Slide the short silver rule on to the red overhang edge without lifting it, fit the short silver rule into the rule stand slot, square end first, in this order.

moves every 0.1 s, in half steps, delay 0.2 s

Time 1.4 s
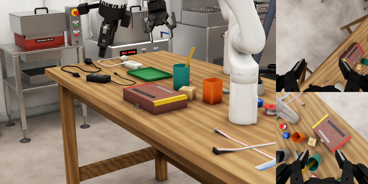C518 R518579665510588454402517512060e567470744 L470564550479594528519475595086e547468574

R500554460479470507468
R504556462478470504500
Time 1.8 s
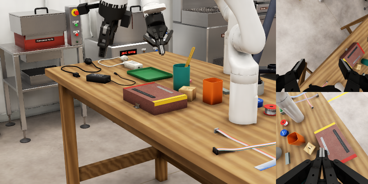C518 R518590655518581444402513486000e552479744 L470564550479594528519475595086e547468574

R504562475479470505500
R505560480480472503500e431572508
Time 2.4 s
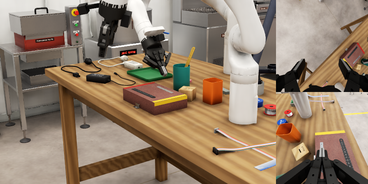C518 R519609648534569436411501454000e528501747 L470564550479594528519475595086e547468574

R501512498
hold
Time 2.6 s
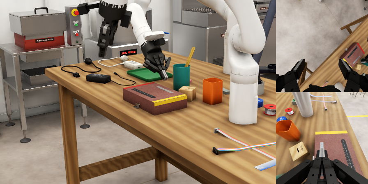C518 R519612647535568436412500452000e525505747 L470564550479594528519475595086e547468574

hold
hold
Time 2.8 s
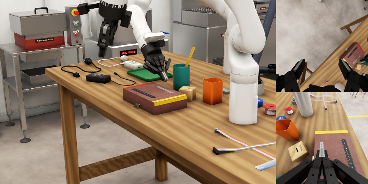C518 R519613647535568436412500452000e524506747 L470564550479594528519475595086e547468574

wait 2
R510514485500498500500
R520528470
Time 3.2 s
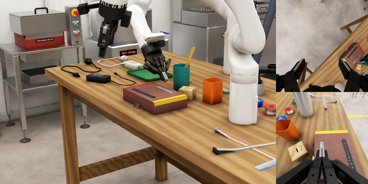C518 R520613647535568436412500452000e524506747 L470564550479594529519475595086e547468574

R523534467500498500500
R514530478
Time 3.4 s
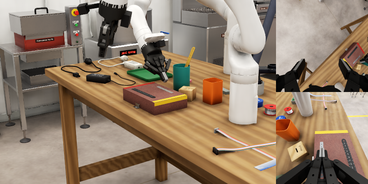C518 R520614646535568436413500452000e523507747 L470564550479594528519475595086e547468574

R508524488
R504516497
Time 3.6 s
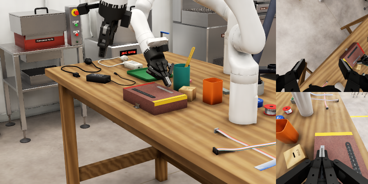C518 R523618642536568436413500451000e522510743 L470564550479594528519475595086e547468574

R491508513
R483508529502500501500
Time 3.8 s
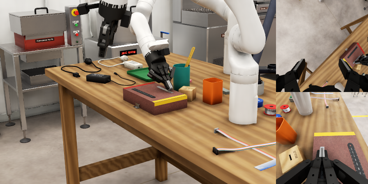C518 R524620640536568436413500451000e521512742 L470564550479594528519475595086e547468574

R471508544
R468508549
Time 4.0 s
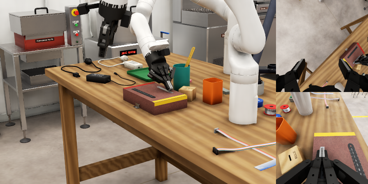C518 R523620641536568436413500450000e521512743 L470564550479594528519475595086e547468574

R468508551
R468508551
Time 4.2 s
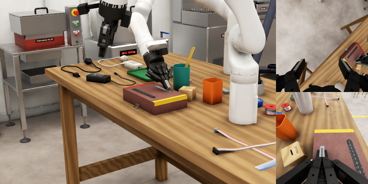C518 R521620645536568436413499450000e520512746 L470564550479594528519475595086e547468574

R468508551
R468508551
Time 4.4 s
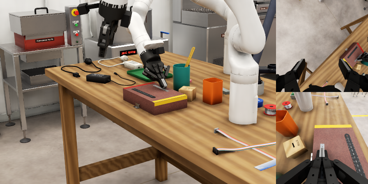C518 R518620650536568436413499451000e520512749 L470564550479594528519475595086e547468574

R468508549
R473508545
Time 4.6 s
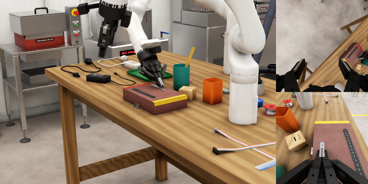C518 R515620654536568436413499450000e520512752 L470564550479594528519475595086e547468574

R478508534
R482508527
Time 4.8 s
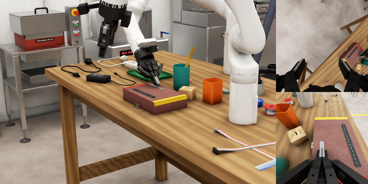C518 R512620659536568436413499450000e520513755 L470564550479594529519475595086e547468574

R489508517
R494508512
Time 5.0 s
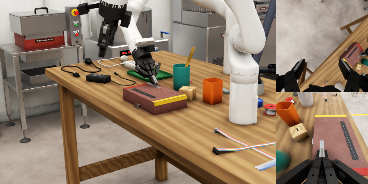C518 R509620663536568436413499450000e519513758 L470564550479594529519475595086e547468574

hold
hold
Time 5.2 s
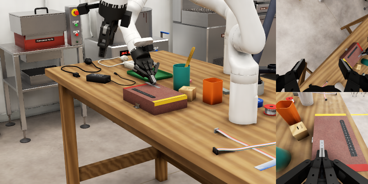C518 R509620664536568436413499450000e519514758 L470564550479594528519475595086e547468574

R496506507
hold
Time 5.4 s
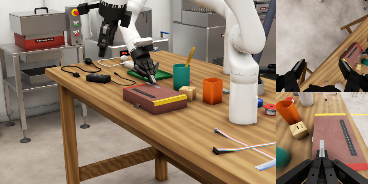C518 R508620664536568436413499450000e519513758 L470564550479594528519475595086e547468574

hold
hold
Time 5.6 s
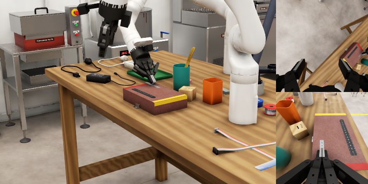C518 R508620664536568436413500450000e519513758 L470564550479594529519475595086e547468574

R492508516
R485508526
R482508531e499502511
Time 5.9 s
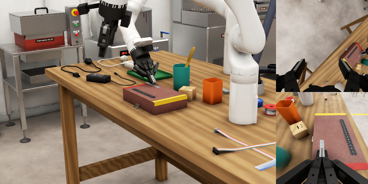C518 R508620664536568436413500450000e519513758 L470564550479594529519475595086e547468574

R484508528e499502506
R490508520e498502504
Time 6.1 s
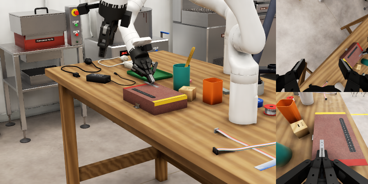C518 R507620666536568436413499450000e519514760 L470564550479594529519475595086e547468574

hold
hold
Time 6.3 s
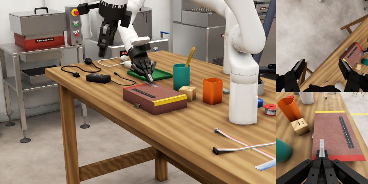C518 R506620669536568436413499450000e519514760 L470564550479594528519475595086e547468574

R497508505
R497506505
R498500504
R496492503500500500526
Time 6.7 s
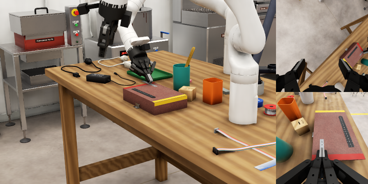C518 R505620669536568436413500450000e519514761 L470564550479594528519475595086e547468574

R488486519492500494500
R477488536483498489500
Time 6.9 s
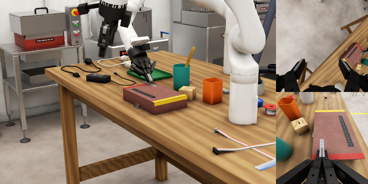C518 R505620670536569437413500450000e520513761 L470564550479594529519475595086e547468574

R469498547479498487500
R476502539479498487500
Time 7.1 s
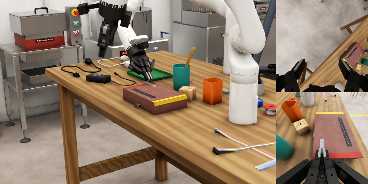C518 R505619671537566435413500450003e519514762 L470564550479594529519475595086e547468574

R482510531484498492500
R490512520488498494500
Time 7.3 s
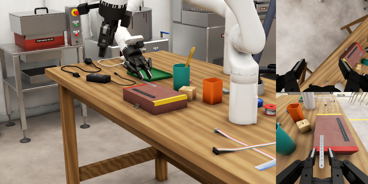C518 R501618677541558430414500449032e517520769 L470564550479594528519475595086e547468574

R495508509
R496504504497500496500
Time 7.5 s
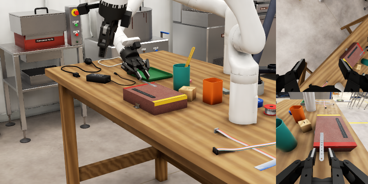C518 R499619680543554428414500449032e515527773 L470564550479594528519475595086e547468574

hold
R500502500
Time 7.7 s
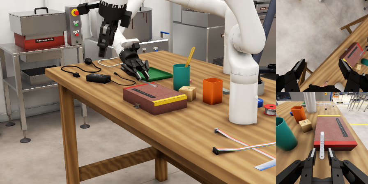C518 R499620681544551426414500448032e514530775 L470564550479594528519475595086e547468574

R500500500
hold
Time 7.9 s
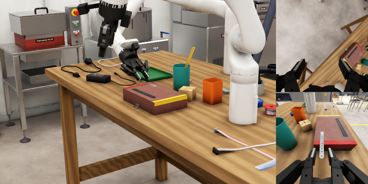C518 R498621681545550426414500449032e513531775 L470564550479594528519475595086e547468574

hold
R501510498
R504520497498502499500
R506522496
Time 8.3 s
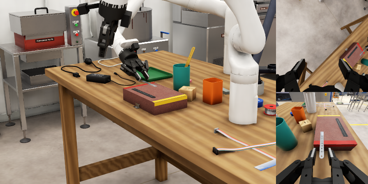C518 R498621681544550426414500449032e513531775 L470564550479594529519475595086e547468574

R501514498499502502500
hold
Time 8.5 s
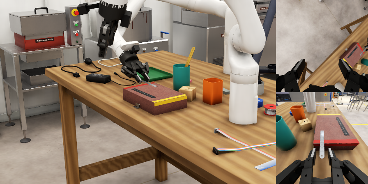C518 R499624681544550425414500449032e513533775 L470564550479594528519475595086e547468574

R502504501
hold
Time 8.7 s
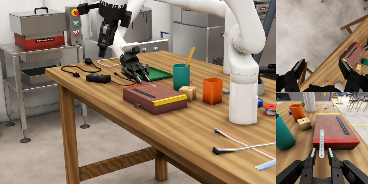C518 R499624680544550425414499449032e513534775 L470564550479594529519475595086e547468574

R500500500500500500468
hold
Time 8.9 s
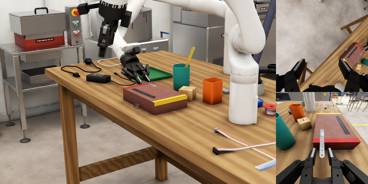C518 R499625680544550425414499450032e513534775 L470564550479594529519475595086e547468574

hold
hold
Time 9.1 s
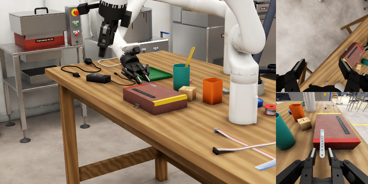C518 R499625680544550425414499450032e513534776 L470564550479594529519475595086e547468574

hold
hold
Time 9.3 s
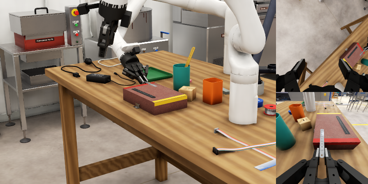C518 R499625680544550425414499450012e513534776 L470564550479594529519475595086e547468574

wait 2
R500486500
R500472500
R497468501
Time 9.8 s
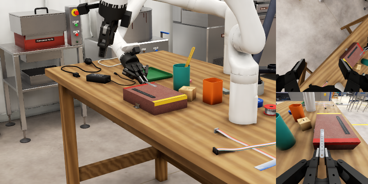C518 R499625680544550425414499450012e513534776 L470564550479594529519475595086e547468574

R500476500
R502484501
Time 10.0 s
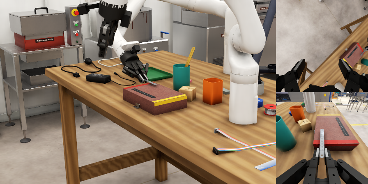C518 R499622680543550425414499450012e513531776 L470564550479594529519475595086e547468574

R500490500
hold
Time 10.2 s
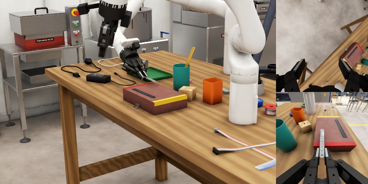C518 R499619680543550425414499450012e514530776 L470564550479594529519475595086e547468574

hold
hold
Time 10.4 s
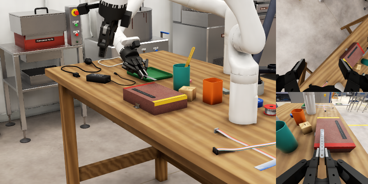C518 R499618680543550425414499450012e515529776 L470564550479594529519475595086e547468574

hold
hold
R503482499509504500500
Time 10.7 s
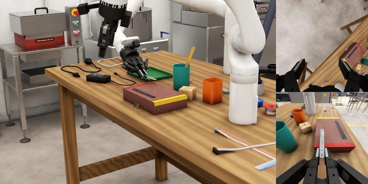C518 R499618680544550425414499449012e514529776 L470564550479594529519475595086e547468574

R505464498518508500500
R507454495526512502500
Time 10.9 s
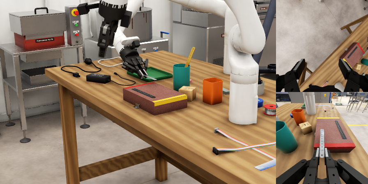C518 R499618680543550425413500450012e514529776 L470564550479594528519475595086e547468574

R513462493533516501500
R516462490535516502500
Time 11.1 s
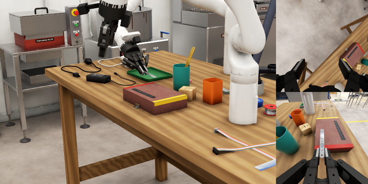C518 R500613680540556428412504453012e517522774 L470564550479594529519475595086e547468574

R521464486535516502500
R523468485535516502500
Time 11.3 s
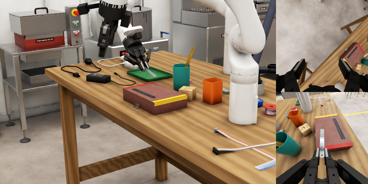C518 R501610679537563432409508458012e522511770 L470564550479594529519475595086e547468574

R526470484535516502500
R529472483535516502500
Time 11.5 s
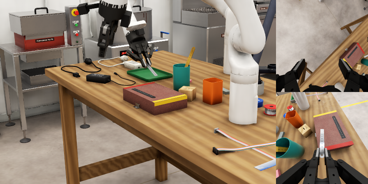C518 R504605677532574440407514467012e528501763 L470564550479594529519475595086e547468574

R531476482535516502500e565444416
R531480480535514502500e562454413
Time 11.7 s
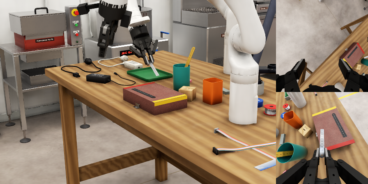C518 R506602676529579446405516473012e535493755 L470564550479594529519475595086e547468574

R531482480533514501500e556468421
R530484481533514501500e550476427
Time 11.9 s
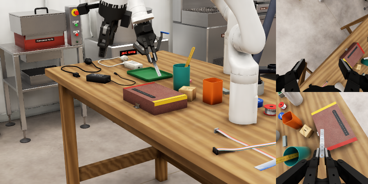C518 R510599674525587458403520484012e542486747 L470564550479594529519475595086e547468574

R530488481533514501500e550484422
R533488479533514501500e550490420
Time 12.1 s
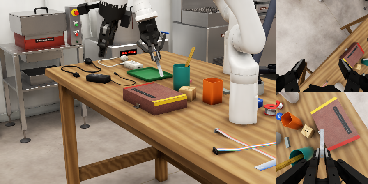C518 R513597672523592468403521492012e548483738 L470564550479594528519475595086e547468574

R535490480533514501500e541498427
R536490478533514501500
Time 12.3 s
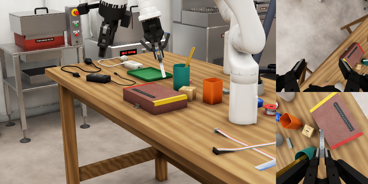C518 R517596669521595478402521500012e553481730 L470564550479594528519475595086e547468574

R536492478535514502500
R537496476536514500500
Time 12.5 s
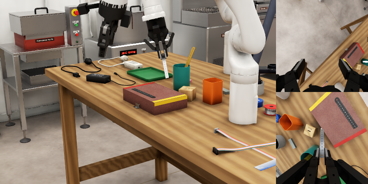C518 R520595667519597488402520508012e558480722 L470564550479594528519475595086e547468574

R537498476536516500500
R538500479536516500500
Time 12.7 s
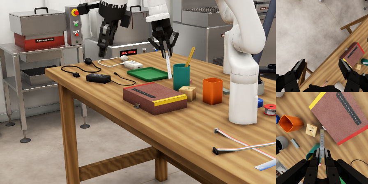C518 R524593665518598500403518516012e561481715 L470564550479594528519475595086e547468574

R539500477536514500500
R539504477536516500500
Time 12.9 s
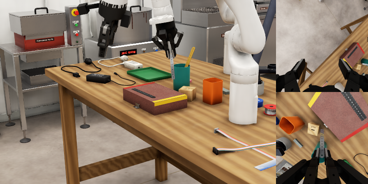C518 R528593662519598511404516525012e563484707 L470564550479594528519475595086e547468574

R540508478538516501500
R538512479534514499500
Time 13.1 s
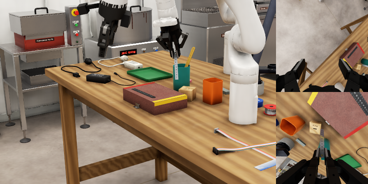C518 R531592660519596520406512531012e565488700 L470564550479594528519475595086e547468574

R538518479532512498500
R529524483523510498500
